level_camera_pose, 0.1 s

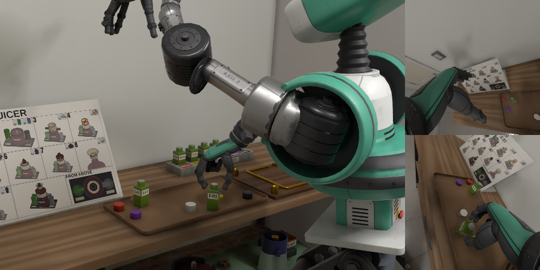R 58 560 1468, 0 100 -1, -99 0 16, 41, tips 15 19 124, 23 76 125, 6 76 125, -10 40 66, -21 39 60. L -164 144 1415, 0 100 0, 88 0 -48, 96, tips 15 12 123, 21 -106 124, 4 -106 125, -13 -107 122, -28 -104 102. Base. Camera 637, 1 27 96, 100 -4 0
R515640617500600499401500516041t500500500i500500500m500500500r500500500l500500500 L459536604500600500588500452096t500500500i500500500m500500500r500500500l500500500 B500500500

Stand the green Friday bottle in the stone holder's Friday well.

R515644617500600499401500516036t500504500i500495500m500496500r500500499l499500500
